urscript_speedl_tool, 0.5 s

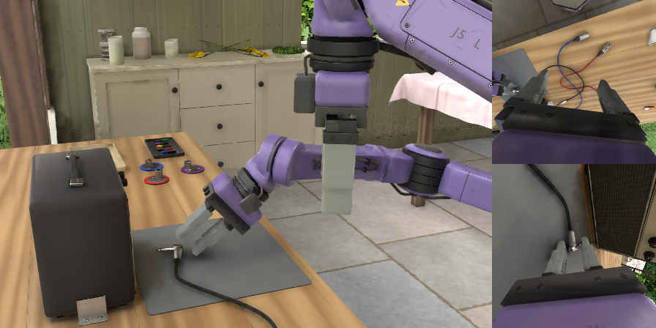R -98 431 854, -75 65 -12, -64 -76 -13, 30. L 94 210 547, 0 100 0, -13 0 -99, 94. Camera 1267, 0 33 95, 100 0 0

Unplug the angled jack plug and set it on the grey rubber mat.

speedl(in_tool([-0.003, 0.073, -0.178, 0.01, 0.00, 0.00]), a=5) # right
rq_move(93) # right
speedl(in_tool([0.000, 0.000, 0.000, 0.00, 0.00, 0.00]), a=5) # left
rq_move(0) # left
